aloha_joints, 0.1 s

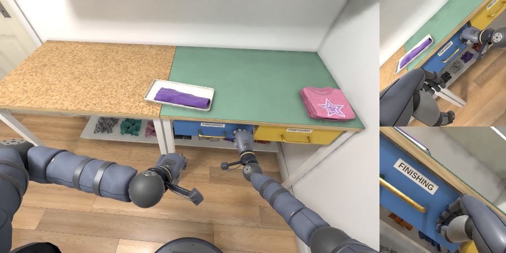R joints 19 19 -44 59 -103 -27 139, 643 -164 689, 71 9 -70, 69 8 72, 0, tips 16 42 124, 21 53 125, 4 46 123, -12 49 121, -27 53 109. L joints 53 39 -97 136 7 -87 89, 361 62 834, 6 -5 -100, -98 20 -7, 50, tips 15 -14 124, 21 -79 125, 4 -80 125, -13 -80 122, -27 -82 109. Torso joints 697. Base. Head 5 52. Camera 124 7 1402, 61 5 -79, 9 -100 0
[0.921, 0.674, -1.697, 2.370, 0.121, -1.518, 1.549, 0.53, 0.015, -0.014, 0.124, 0.021, -0.079, 0.125, 0.004, -0.080, 0.125, -0.013, -0.080, 0.122, -0.027, -0.082, 0.109, 0.336, 0.324, -0.773, 1.025, -1.790, -0.465, 2.420, 0.00, 0.016, 0.042, 0.124, 0.021, 0.053, 0.125, 0.004, 0.046, 0.123, -0.012, 0.049, 0.121, -0.027, 0.053, 0.109, 0.697, 0.000, 0.000, 0.000, 0.086, 0.906]

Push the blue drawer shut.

[0.921, 0.674, -1.696, 2.367, 0.124, -1.515, 1.548, 0.53, 0.015, -0.014, 0.124, 0.021, -0.079, 0.126, 0.004, -0.080, 0.125, -0.013, -0.080, 0.122, -0.027, -0.082, 0.109, 0.356, 0.320, -0.781, 1.001, -1.796, -0.462, 2.439, 0.00, 0.015, 0.045, 0.122, 0.021, 0.051, 0.125, 0.003, 0.051, 0.125, -0.013, 0.051, 0.122, -0.027, 0.053, 0.109, 0.697, 0.000, 0.000, 0.000, 0.085, 0.906]
